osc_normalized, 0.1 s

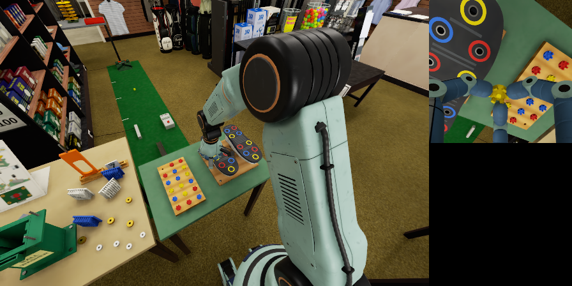R 440 58 167, -1 1 -100, -18 98 1, 19, tips 0 -19 132, 13 9 132, -15 8 129. Base. Camera 45 184 773, 62 -22 -76, -34 -94 0

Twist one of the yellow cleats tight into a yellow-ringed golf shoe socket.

[-0.066, -0.109, 0.000, -0.004, -0.001, 0.056, 0.95, 0.000, 0.000, 0.000, 0.000, 0.000, 0.000, 0.000, 0.000, 0.000, 0.000, 0.000, 0.000]
